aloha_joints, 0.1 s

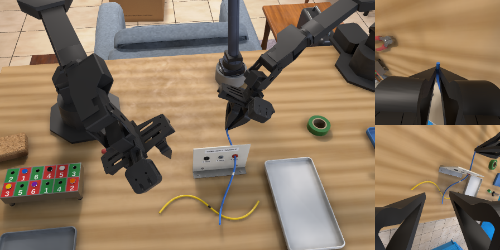R joints 16 -2 107 28 72 -4, 377 -287 165, -5 45 -89, -19 87 45, 39. L joints 72 31 80 -1 39 57, 248 -89 70, 17 -48 -86, 29 86 -42, 3. Camera 757 -315 764, -61 14 -78, 22 98 0
[1.249, 0.545, 1.393, -0.010, 0.674, 1.003, 0.04, 0.272, -0.027, 1.876, 0.489, 1.253, -0.078, 0.58]

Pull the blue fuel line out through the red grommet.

[1.251, 0.533, 1.414, 0.030, 0.661, 0.964, 0.00, 0.272, -0.027, 1.876, 0.489, 1.253, -0.078, 0.58]
